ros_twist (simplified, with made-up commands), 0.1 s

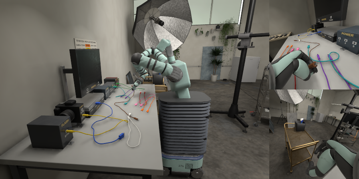R 441 -410 143, 28 -41 -87, -82 -57 0, 16, tips 14 20 91, 14 59 92, 6 37 62. L 470 85 47, 56 1 -83, 2 -100 0, 0, tips 11 -50 85, 19 -25 80, 5 -38 52. Base. Camera 293 1363 423, 11 -96 -27, -99 -11 -2

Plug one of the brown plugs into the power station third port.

right_twist: {linear: {x: 0.000, y: 0.000, z: 0.000}, angular: {x: 0.00, y: 0.00, z: 0.00}}
right_gripper: {position: 0.016}
right_thumb: {thumb_x: 0.000, thumb_y: 0.000, thumb_z: 0.000}
right_index: {index_x: 0.000, index_y: 0.000, index_z: 0.000}
right_middle: {middle_x: 0.000, middle_y: 0.000, middle_z: 0.000}
left_twist: {linear: {x: -0.083, y: -0.026, z: -0.113}, angular: {x: 0.01, y: 0.03, z: -0.12}}
left_gripper: {position: 0.000}
left_thumb: {thumb_x: 0.000, thumb_y: 0.000, thumb_z: 0.000}
left_index: {index_x: 0.000, index_y: 0.000, index_z: 0.000}
left_middle: {middle_x: 0.000, middle_y: 0.000, middle_z: 0.000}
cmd_vel: {linear: {x: 0.000, y: 0.000}, angular: {z: 0.00}}
